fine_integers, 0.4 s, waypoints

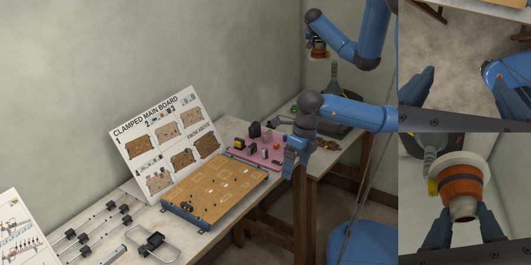R 280 -625 413, -13 -64 -75, 98 -20 1, 41. L 363 302 366, 19 6 -98, -46 -88 -14, 94. Base. Camera 321 1402 1174, 25 -82 -51, -97 -21 -12
28009,-62508,41321,20091,16288,-7467,4135,36333,30204,36564,-29393,7315,-2651,9400,0,0,0

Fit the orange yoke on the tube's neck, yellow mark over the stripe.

21209,-63275,41648,20173,16219,-7534,3146,36282,30250,36555,-29396,7315,-2664,9400,-7,-1,1
